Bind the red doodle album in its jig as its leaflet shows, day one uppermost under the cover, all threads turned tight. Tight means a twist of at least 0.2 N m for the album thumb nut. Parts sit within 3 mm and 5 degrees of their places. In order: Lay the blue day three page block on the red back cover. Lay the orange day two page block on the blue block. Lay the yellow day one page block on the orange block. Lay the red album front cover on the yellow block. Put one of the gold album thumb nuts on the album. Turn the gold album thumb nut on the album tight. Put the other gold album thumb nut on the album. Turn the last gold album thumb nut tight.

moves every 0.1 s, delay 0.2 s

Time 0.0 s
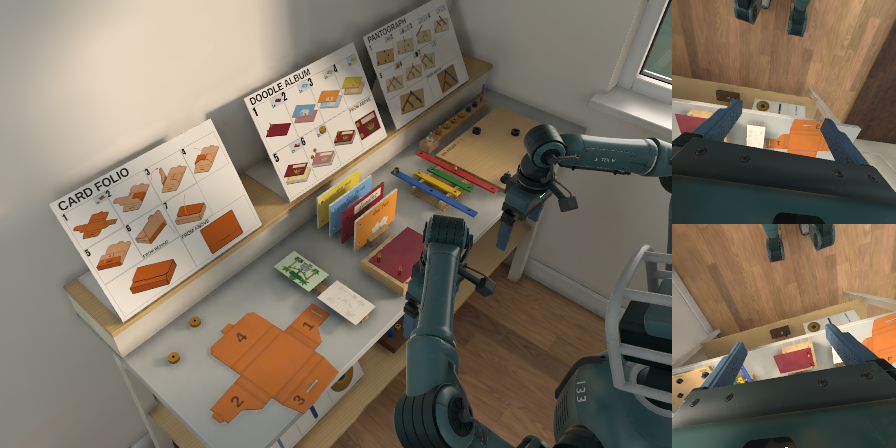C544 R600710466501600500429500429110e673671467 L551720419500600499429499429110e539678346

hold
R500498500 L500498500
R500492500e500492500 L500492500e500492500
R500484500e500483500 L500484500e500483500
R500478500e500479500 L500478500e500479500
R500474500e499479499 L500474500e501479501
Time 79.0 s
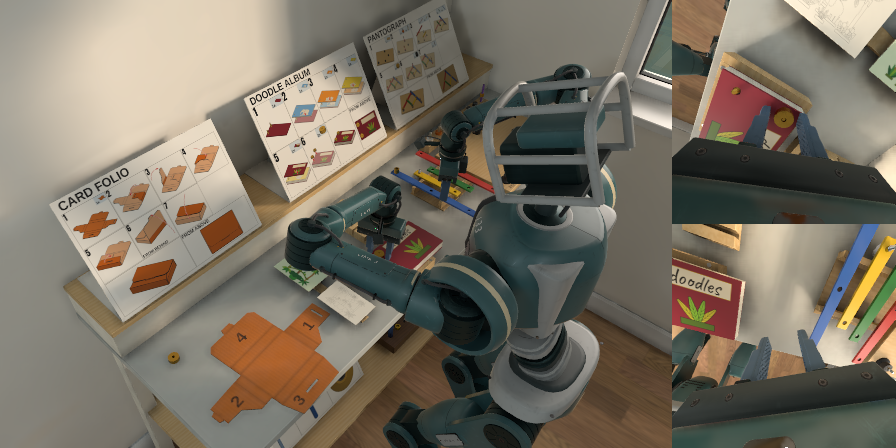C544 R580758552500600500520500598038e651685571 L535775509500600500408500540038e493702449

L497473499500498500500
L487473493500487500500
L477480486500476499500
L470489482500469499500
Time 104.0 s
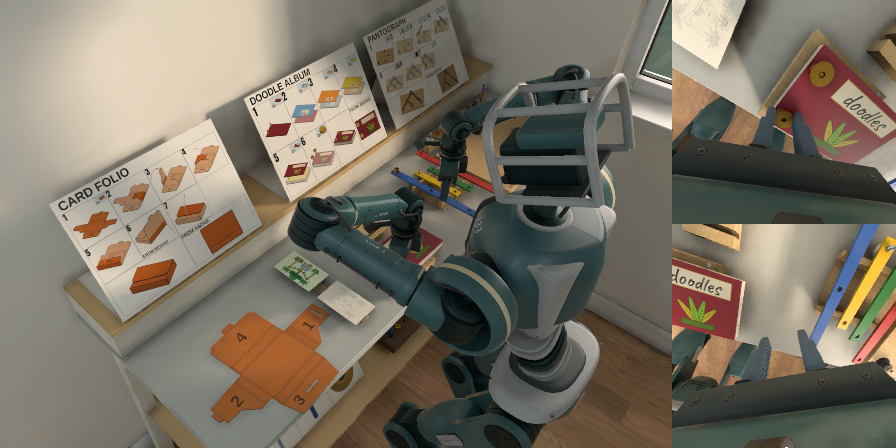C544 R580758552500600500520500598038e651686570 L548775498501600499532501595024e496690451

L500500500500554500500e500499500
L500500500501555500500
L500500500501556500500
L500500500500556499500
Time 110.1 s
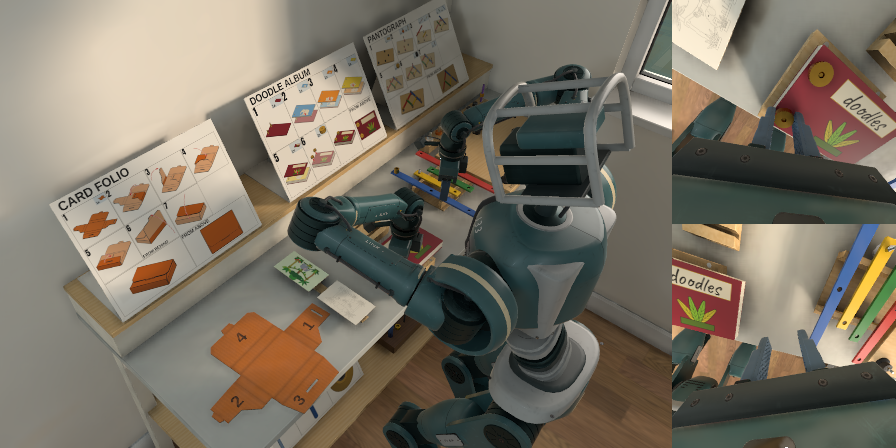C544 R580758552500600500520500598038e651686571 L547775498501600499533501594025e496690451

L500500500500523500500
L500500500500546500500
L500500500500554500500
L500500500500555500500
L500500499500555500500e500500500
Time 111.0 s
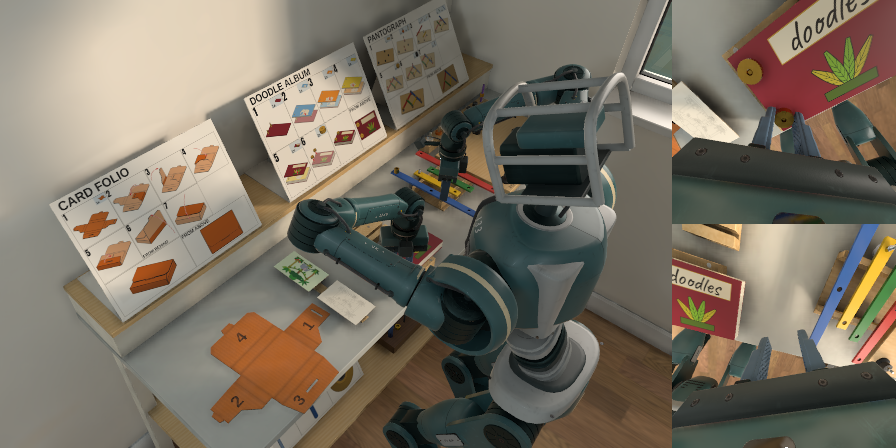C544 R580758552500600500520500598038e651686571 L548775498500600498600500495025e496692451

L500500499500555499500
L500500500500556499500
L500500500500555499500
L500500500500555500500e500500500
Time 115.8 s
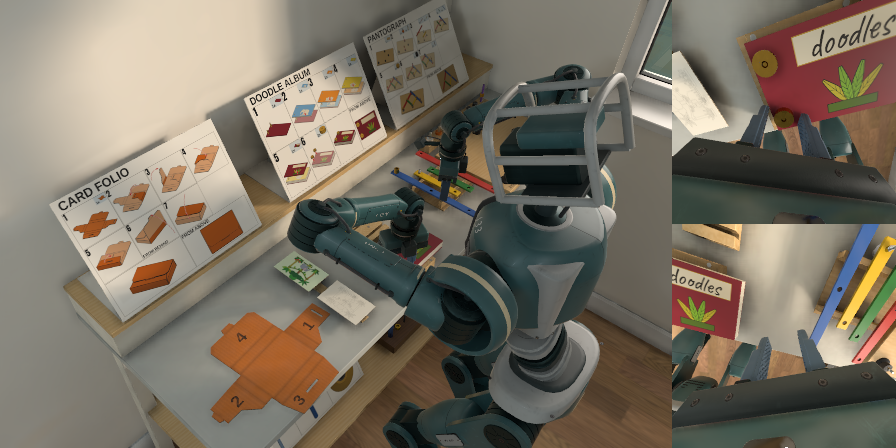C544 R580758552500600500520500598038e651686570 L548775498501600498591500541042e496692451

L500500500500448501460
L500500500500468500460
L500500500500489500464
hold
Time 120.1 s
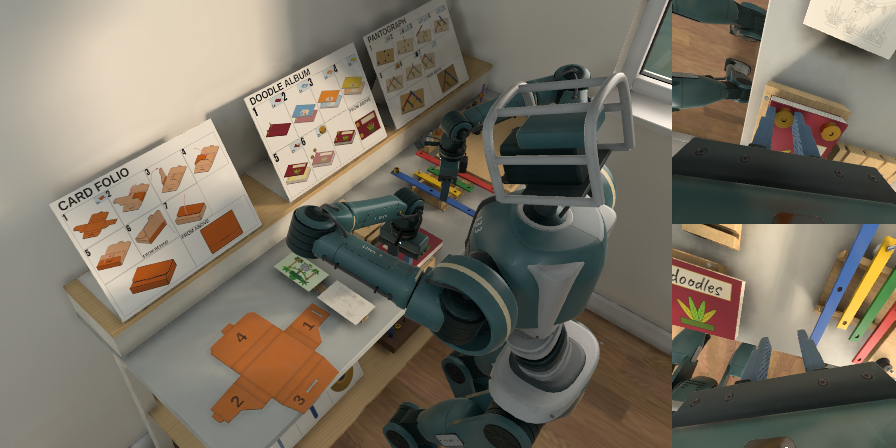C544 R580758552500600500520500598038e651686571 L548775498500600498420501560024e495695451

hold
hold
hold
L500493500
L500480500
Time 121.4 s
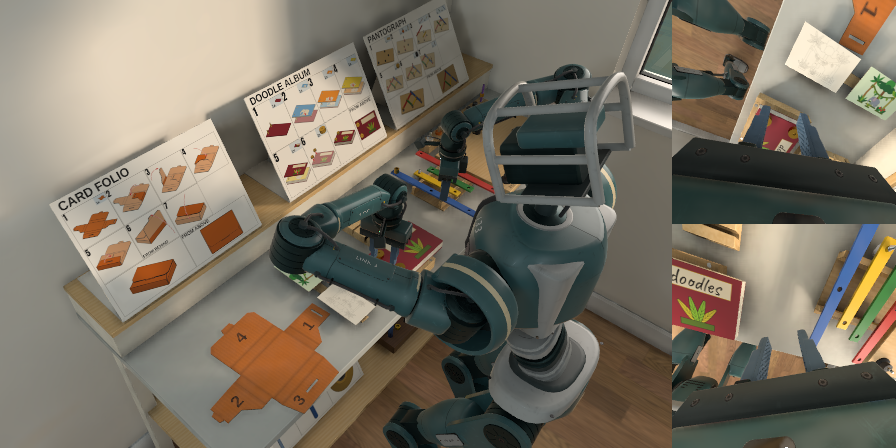C544 R580758552500600500520500598038e651686571 L533757487500600499410501544038e488685430

L468489477500488501500
L478500484500492501500
L488505491499495500500
L495504497
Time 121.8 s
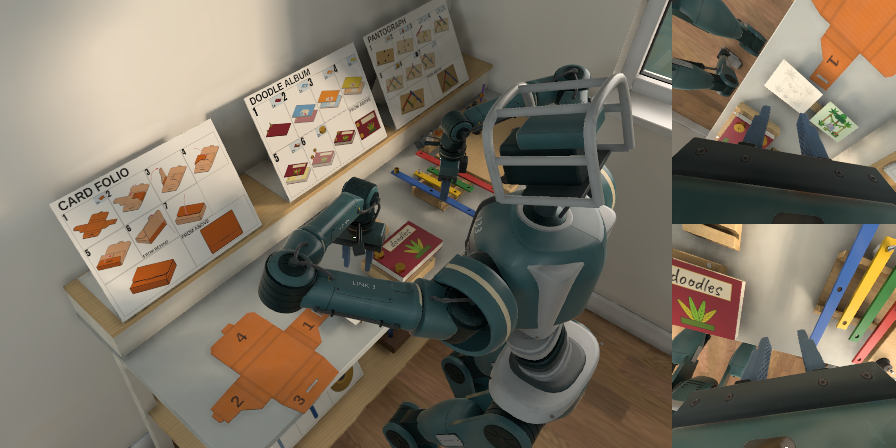C544 R580758552500600500520500598038e651686570 L518750476501600499403501525038e486685409

hold
hold
hold
hold
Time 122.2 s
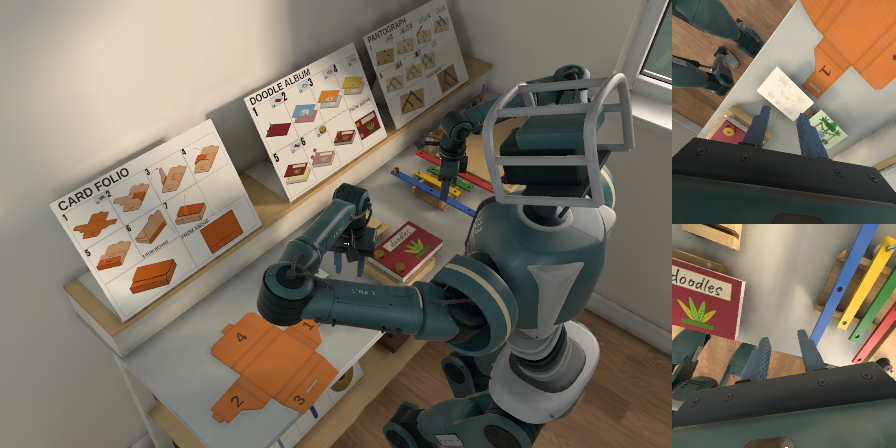C544 R580758552500600500520500598038e651686570 L515751474501600499402501520038e486686406

hold
hold
hold
hold
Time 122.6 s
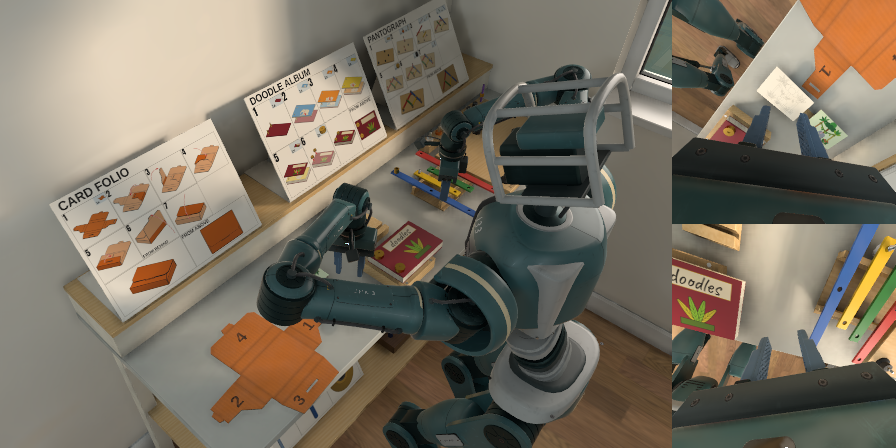C544 R580758552500600500520500598038e651686570 L515751474501600499402501521038e486686406

hold
hold
hold
hold
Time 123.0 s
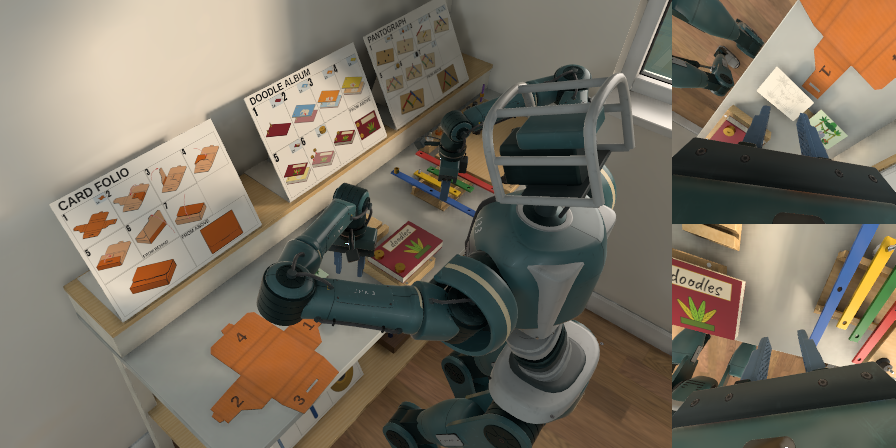C544 R580758552500600500520500598038e651686570 L515751474501600499402501521038e486686406

done
